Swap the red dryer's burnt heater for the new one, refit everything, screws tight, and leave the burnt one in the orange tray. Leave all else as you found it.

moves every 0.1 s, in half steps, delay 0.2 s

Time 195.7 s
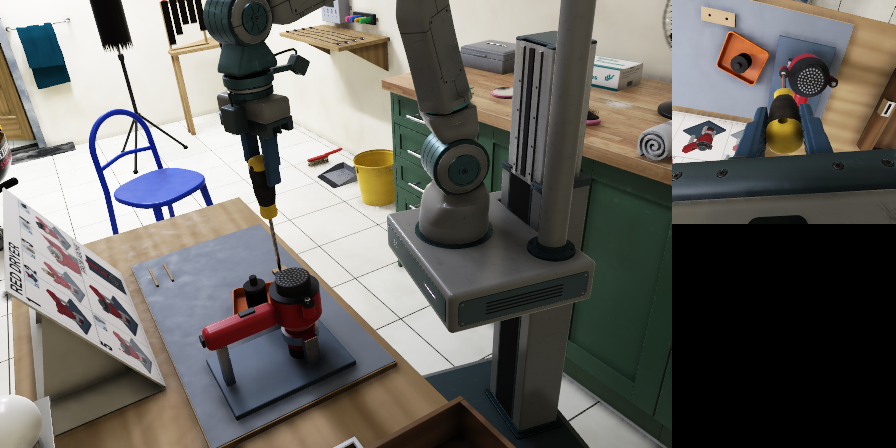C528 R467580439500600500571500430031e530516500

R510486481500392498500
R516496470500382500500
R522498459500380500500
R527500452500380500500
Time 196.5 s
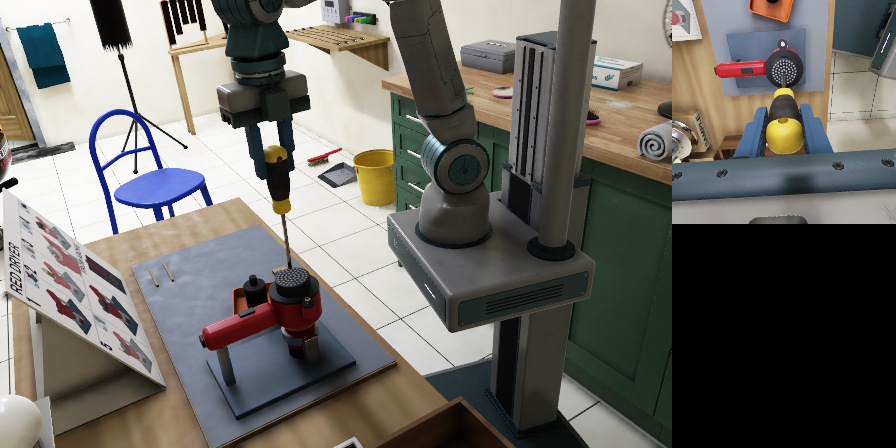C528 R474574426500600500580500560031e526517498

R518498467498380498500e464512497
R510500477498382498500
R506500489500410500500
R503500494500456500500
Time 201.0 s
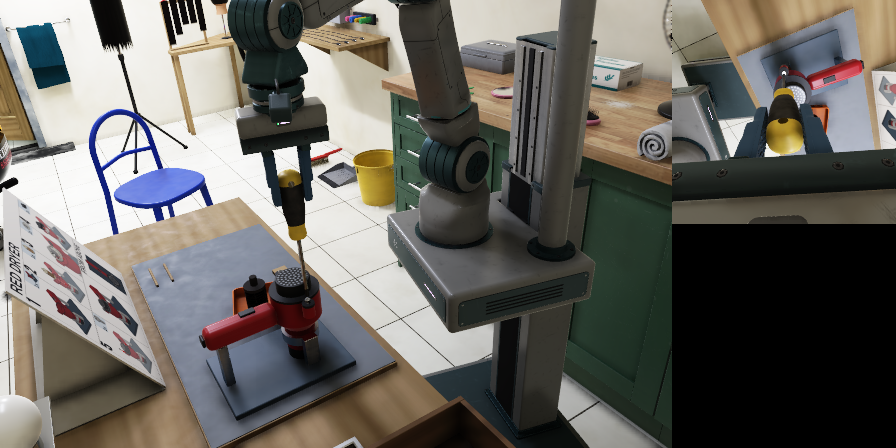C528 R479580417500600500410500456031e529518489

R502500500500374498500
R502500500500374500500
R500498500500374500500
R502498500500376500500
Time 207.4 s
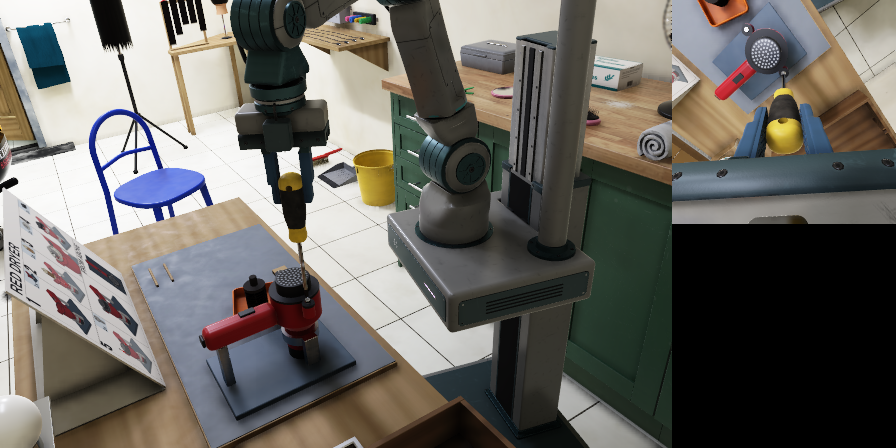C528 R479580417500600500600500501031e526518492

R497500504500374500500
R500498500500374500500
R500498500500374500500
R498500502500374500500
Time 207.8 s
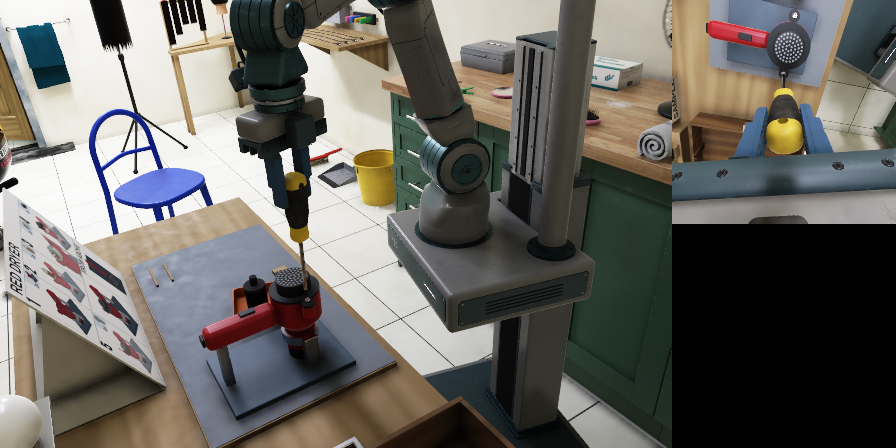C528 R479580418500600500562500579031e523519494

R498502502500384498500e477506512
R500508500500426500500
R500516500500478500500
R502512500500544500500
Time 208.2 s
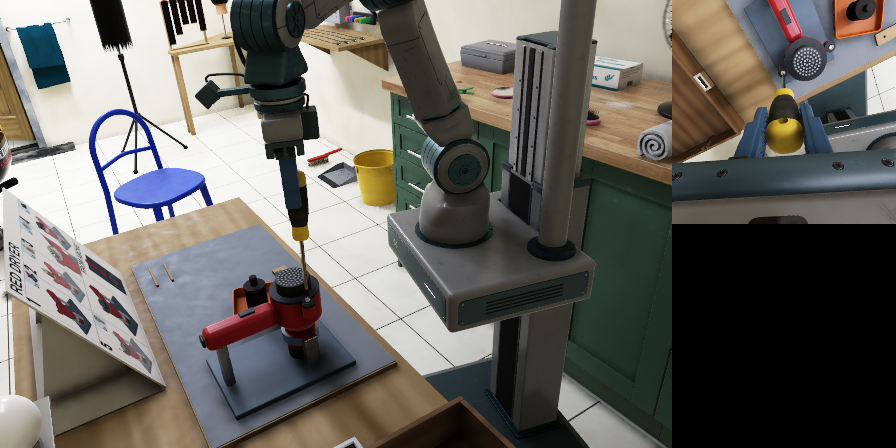C528 R479580418500600500483500598031e519519496

R502506500500594500500
R500504500500620500500
R502504498500628500500
R502504498500628500500
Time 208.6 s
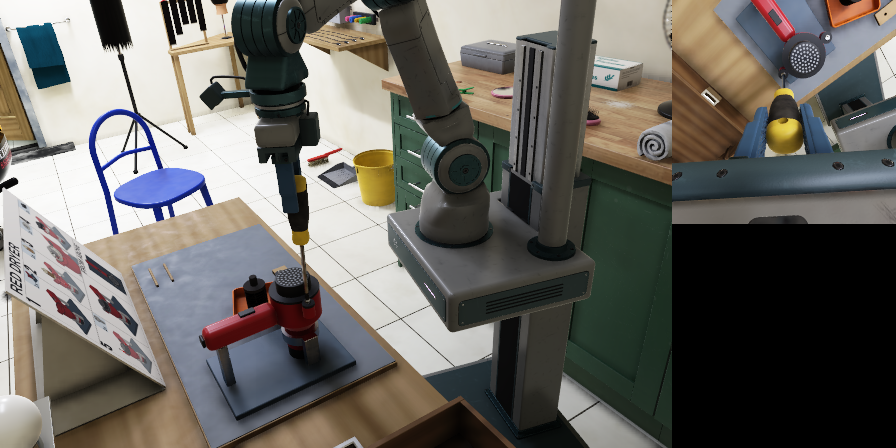C528 R479582418500600500520500598031e520519496

R500504498500628500500
R500504498500628500500
R500504498498628500500
R500504500498628500500
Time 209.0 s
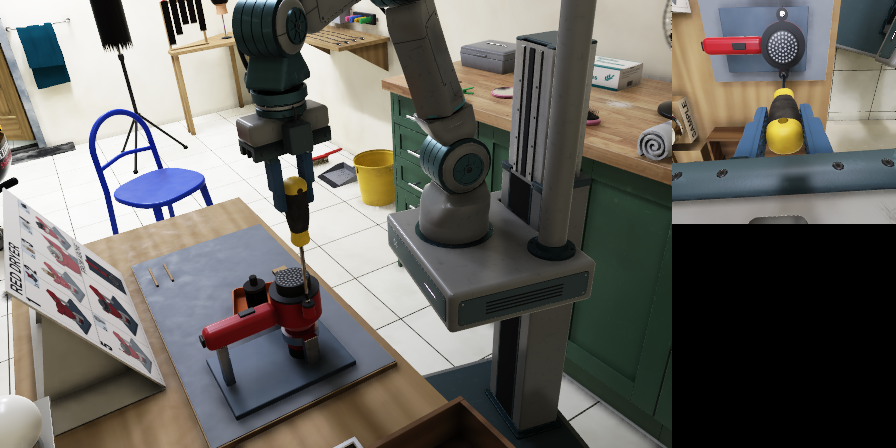C528 R479582417500600500594500535031e524518493

R500504500498628500500
R500504498500628500500
R500504498500628500500
R498504498500628500500
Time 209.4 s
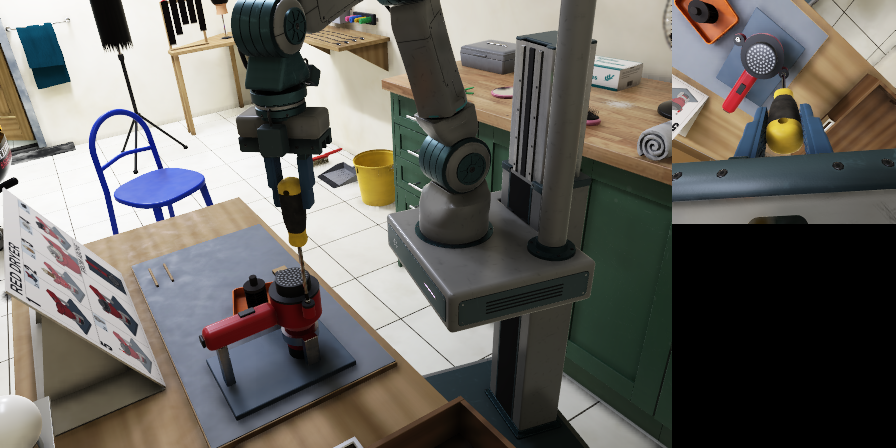C528 R480582417500600500591500458031e526518492

R498506500500628500500
R498506500500628500500
R498504500500628502500
R498506500500628502500
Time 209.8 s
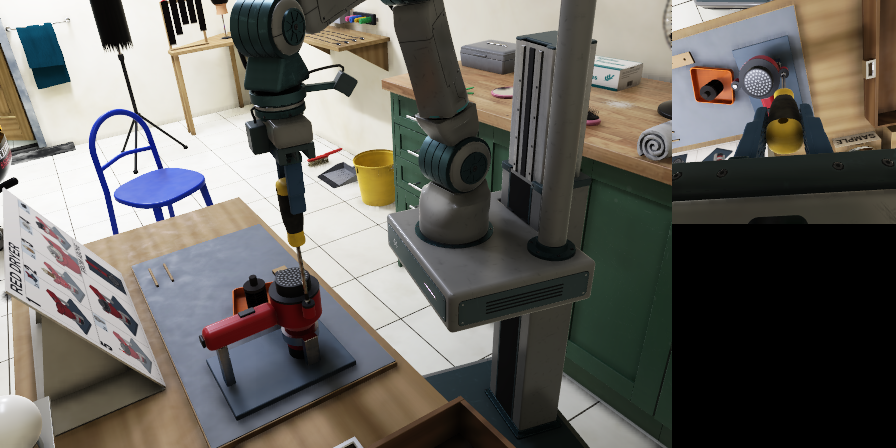C528 R479582417500600500513500401031e528518490

R498506502500628500500
R498506502500628500500
R500506502500628502500
R500506502500628502500
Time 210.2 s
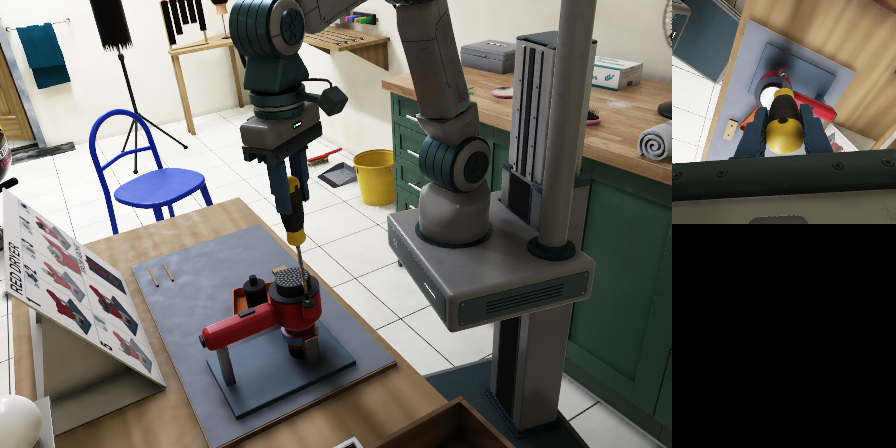C528 R479582417500600500439500421031e529518489

R500506502500620500500
R498506500500578500500
hold
hold
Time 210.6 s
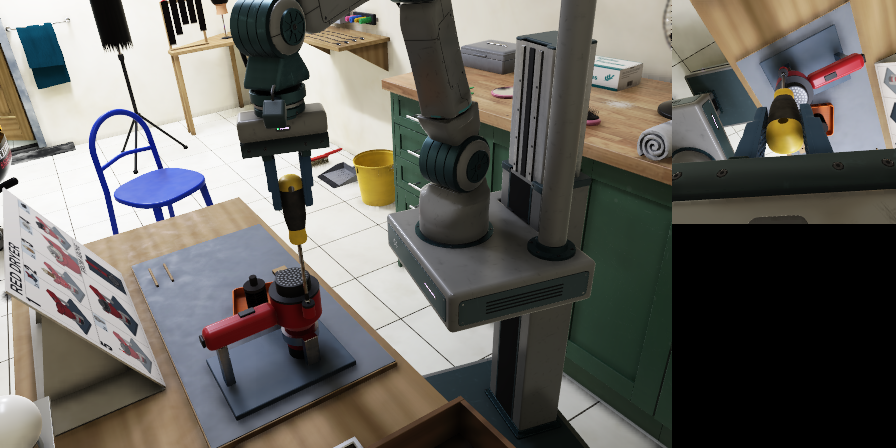C528 R479582417500600499400500494031e530517489

R498504502500502498500
hold
R500504500
hold
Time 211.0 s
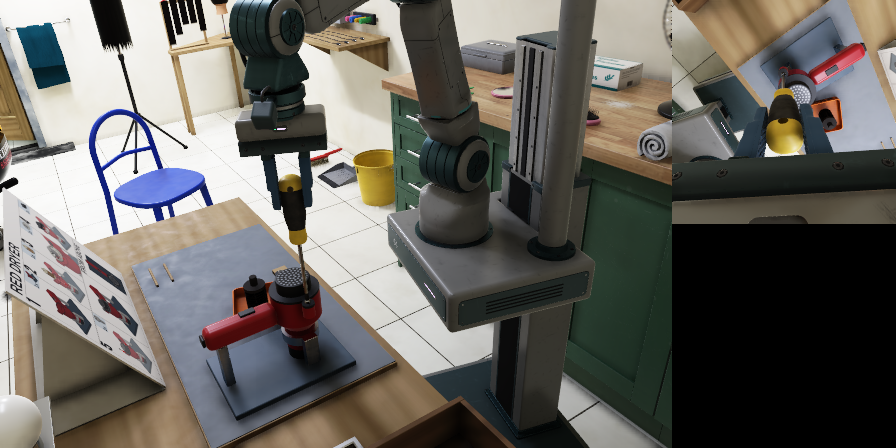C528 R479582417500600499400500499031e530518489

R500496500
R500488500500494500500
R500488500500452500500
R502494500500404500500
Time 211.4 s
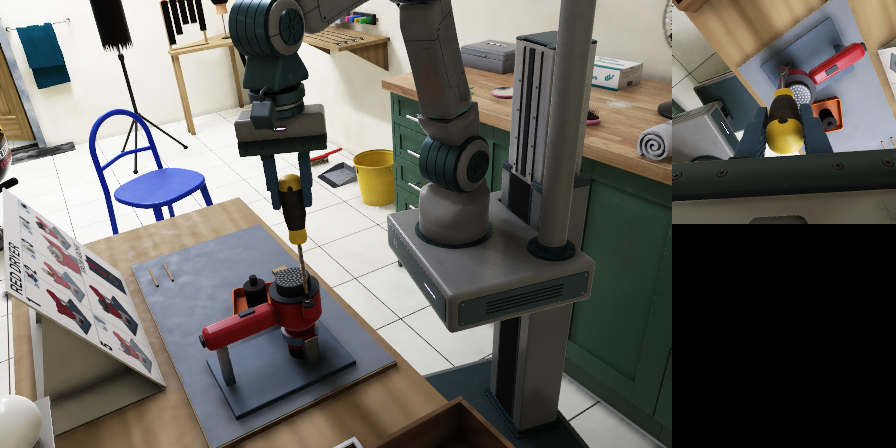C528 R479581417500600500400500498031e530518488

R500498500502380500500e487502506
R500500500500376498500
R500500500500374498500
R502498498500374498500
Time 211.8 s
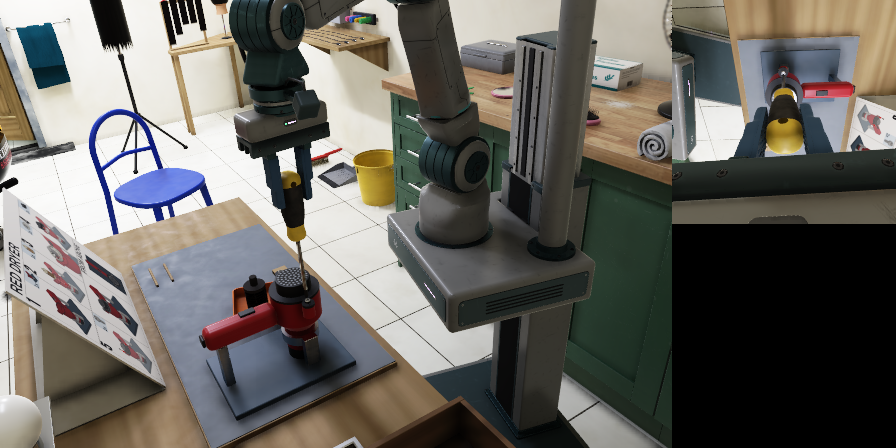C528 R479580417500600500429500429031e528518490

R502498500500374500500
R500500502500376500500
R502500502500376500500
R502498500500374500500
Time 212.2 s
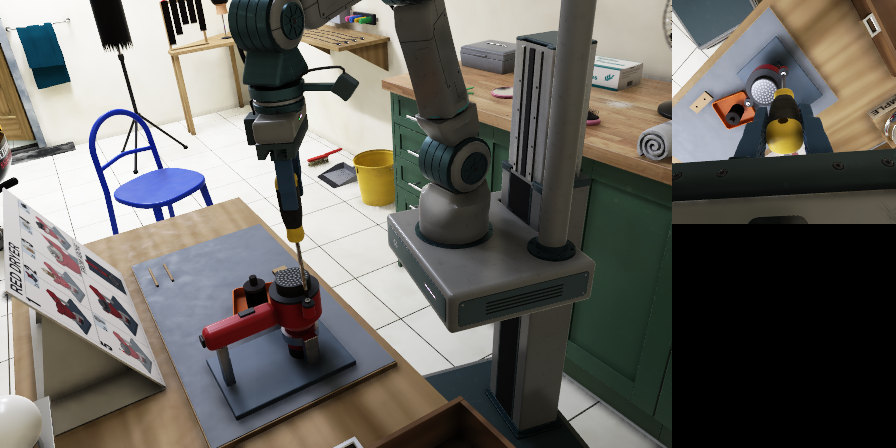C528 R479580417500600500512500401031e527518491

R500498500500374498500
R500500502502374498500
R500500502500374500500
R502500502500374500500
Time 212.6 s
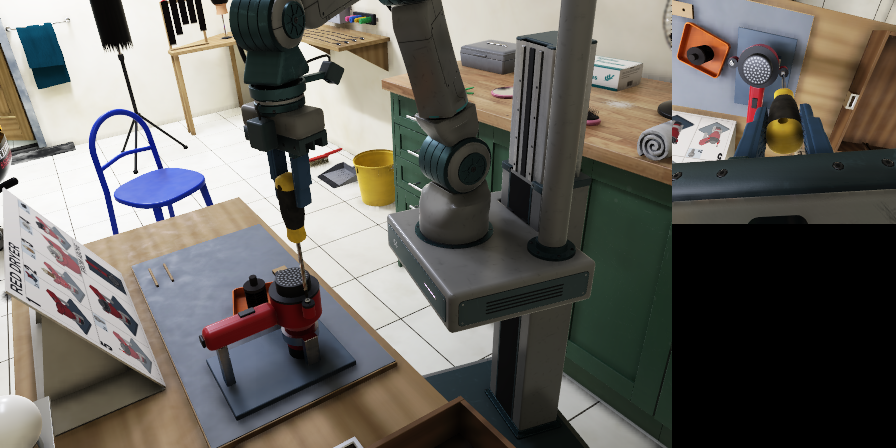C528 R479580417501600500578500438031e526518491

R500498502500376500500
R500500500500376500500
R500500500500374500500
R500500502500374500500
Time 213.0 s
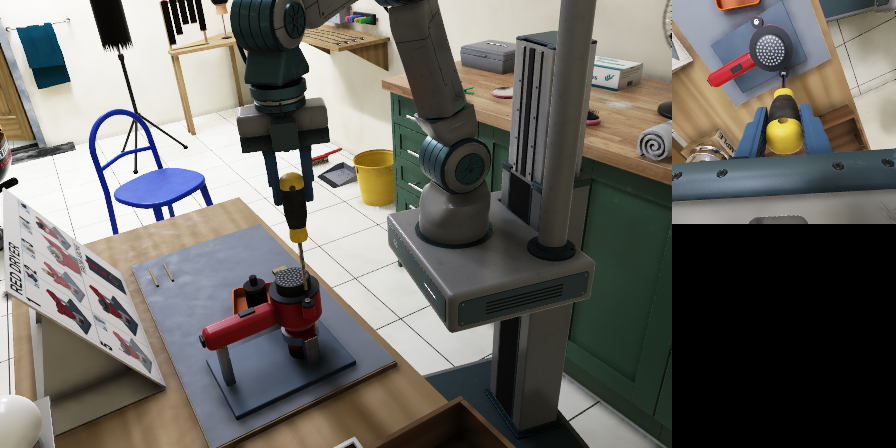C528 R479580418500600500597500522031e525518493

R498500502500374500500e480504510
R498500502500374498500
R498498502500374500500
R500500500500384500500
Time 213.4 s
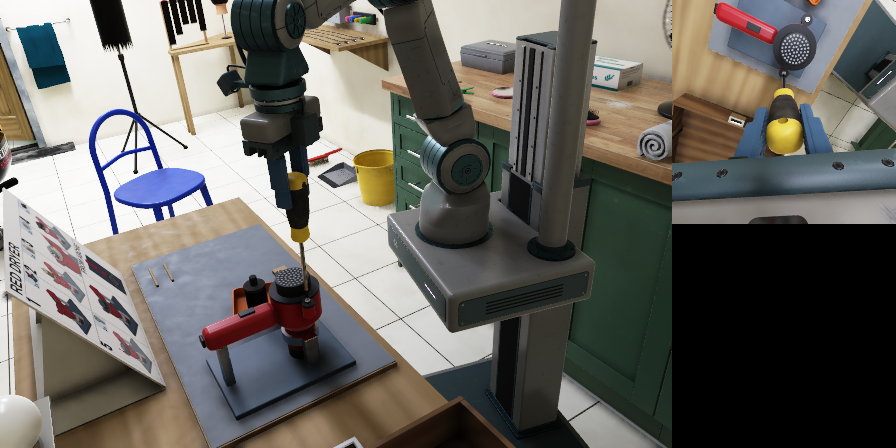C528 R479580418500600500543500590031e523519494

R500508500500426500500
R500516500500478500500
R500514500500544500500
R502506500500596500500
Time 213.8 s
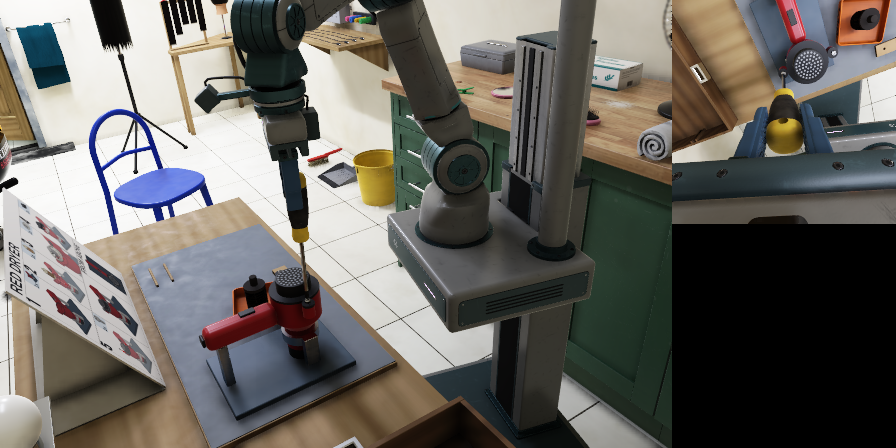C528 R479582418500600500478500598031e519519496

R502506500500622500500
R502504500500626500500
R502504498500626500500
R500504498500628498500
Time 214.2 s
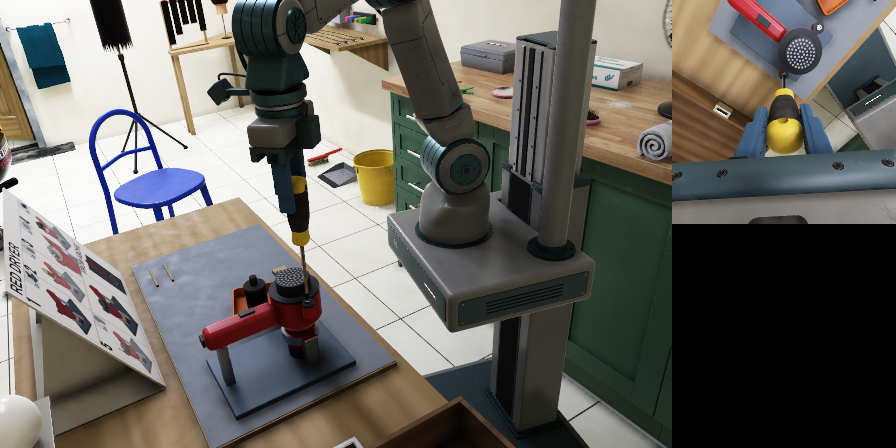C528 R479582418499600500542501591031e522519495

R500504498500628498500
R500504498500628500500
R502504498500628500500
R500504498500628500500
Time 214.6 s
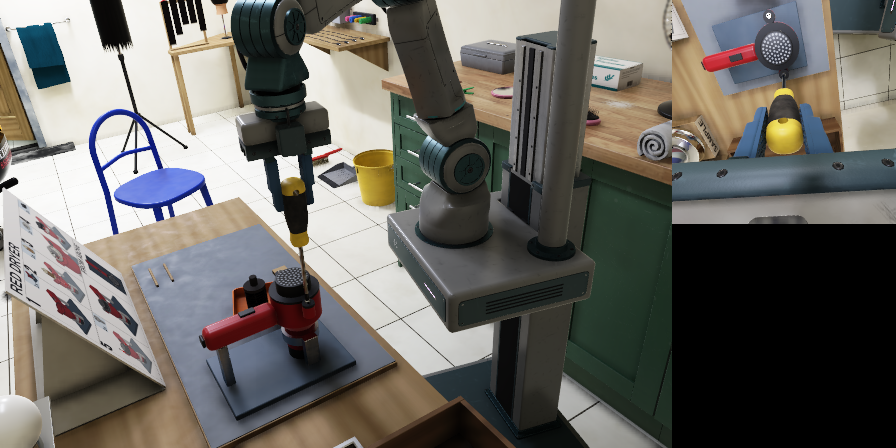C528 R479582417500600500599500513031e525518492

R500504500498626500500
R500504500498626500500
R500504498500628500500
R498504498500628500500
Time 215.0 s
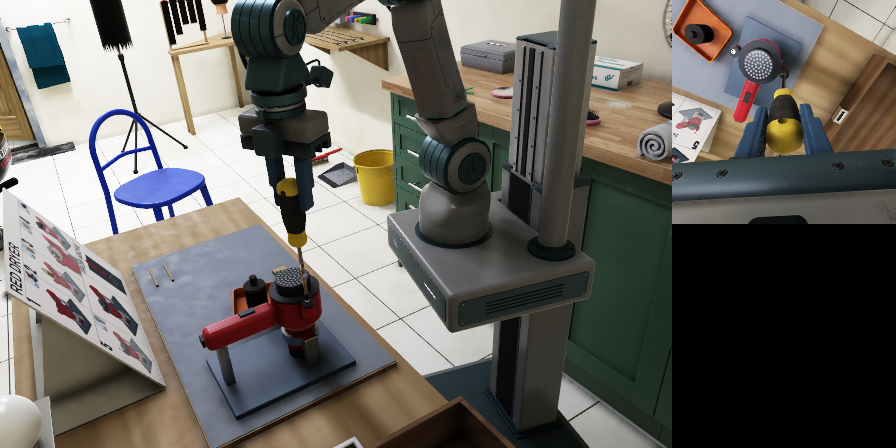C528 R479582417500600500579500439031e526518491

R498504498500628500500
R498504500498628502500
R500504500500628502500
R498504500500628502500
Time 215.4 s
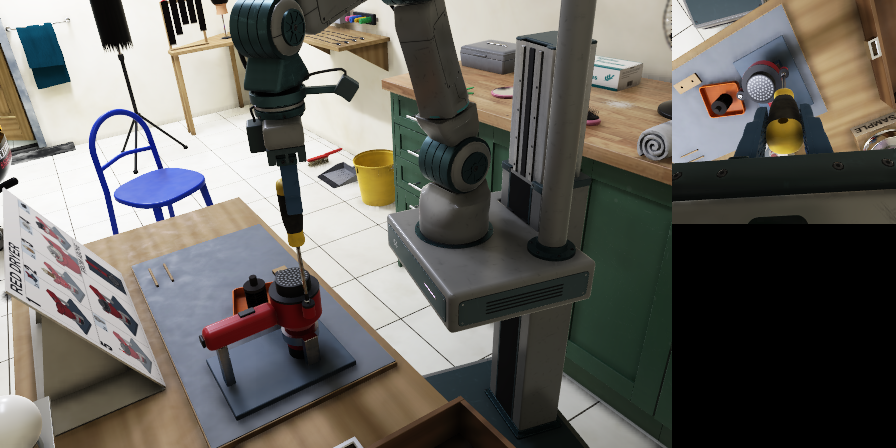C528 R479582417500600500490500400031e528518490

R498504500500626500500
R498504502500626500500
R500504502500628502500
R500504502500620502500
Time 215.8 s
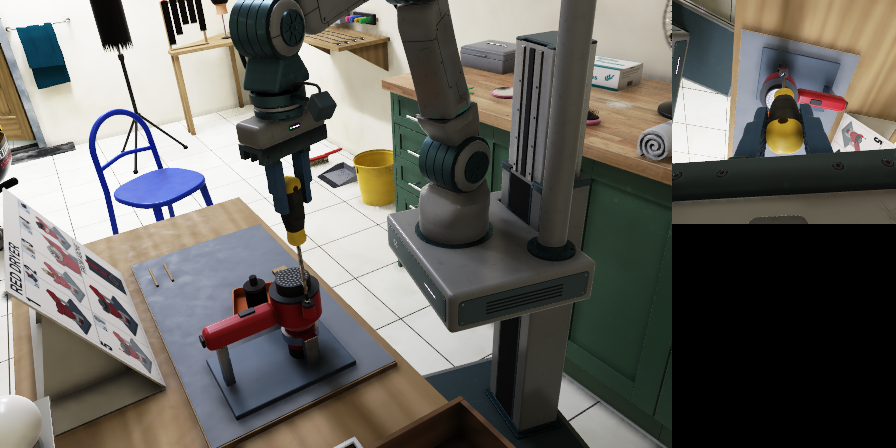C528 R479582417500600500416500445031e529518489

R500504502500578500500
R498504500500532500500
hold
hold
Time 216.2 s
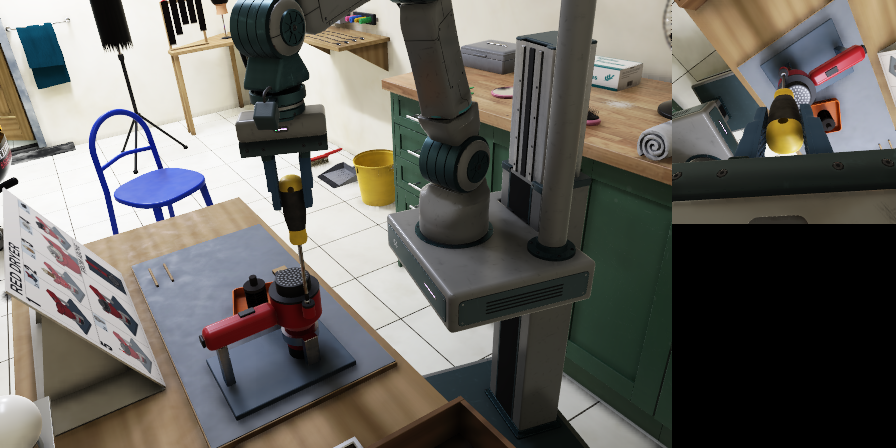C528 R479582417500600499400500499031e531518488

R498496500
R500488500500494500500
R500488500500452500500
R502494500500404500500
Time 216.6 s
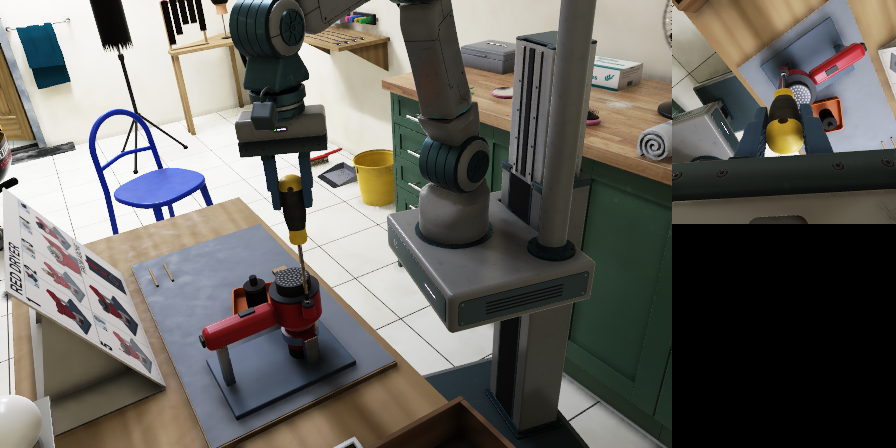C528 R479581417500600500400500498031e530518488

R500498500502380498500
R500500500502376498500
R500500500500374498500e488502508
R502498500500374500500
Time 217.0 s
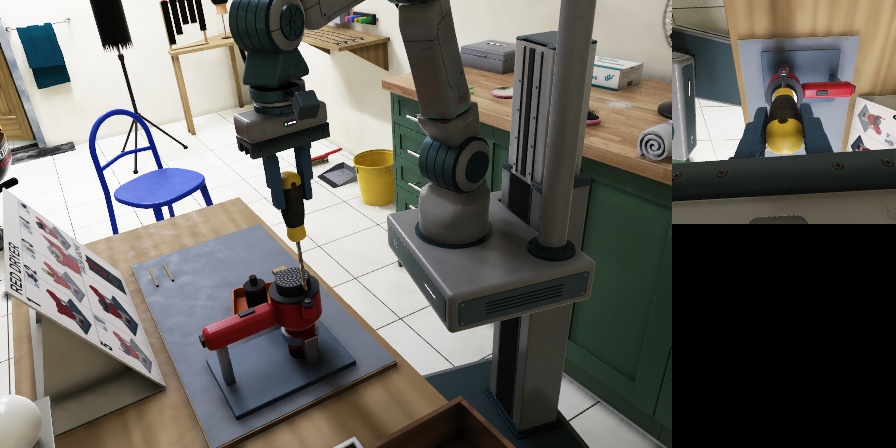C528 R479581417500600500422500438031e530518489

R502498502500374500500
R502498500500374498500
R500500500500376498500
R500500500500376498500
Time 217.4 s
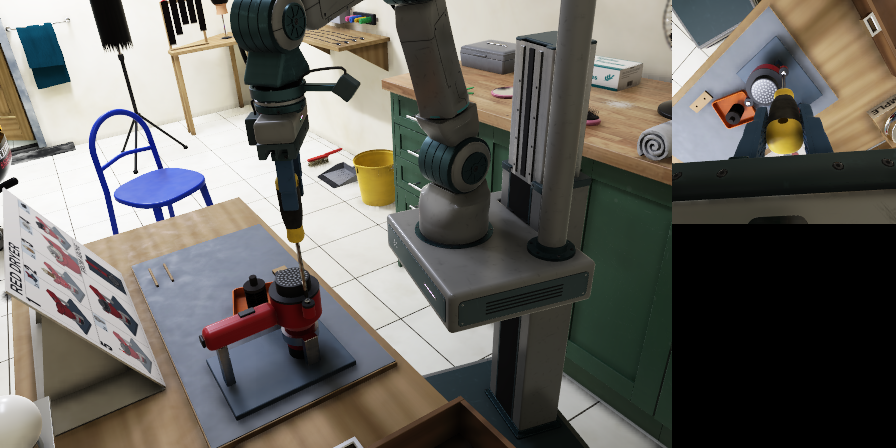C528 R479581417500600500501500400031e528518490

R502500502500374500500
R502498502500374500500
R500498502500374500500
R500500502500374500500
